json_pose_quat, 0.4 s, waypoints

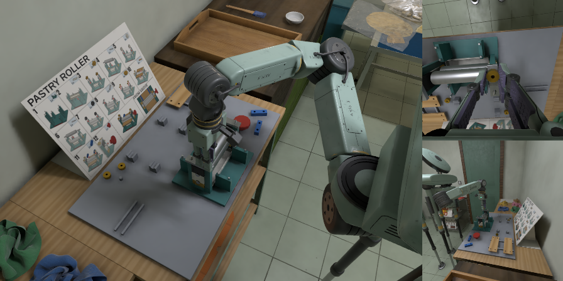R 577 8 183, 0 0 -100, 8 100 0, 21. Camera 345 428 845, 29 -56 -77, -88 -47 0
{"arm": {"position": [0.577, 0.008, 0.183], "rotation": [0.001, 0.042, 0.999, 0.002], "gripper": 0.021}}

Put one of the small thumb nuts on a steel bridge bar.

{"arm": {"position": [0.577, 0.008, 0.177], "gripper": 0.015}}
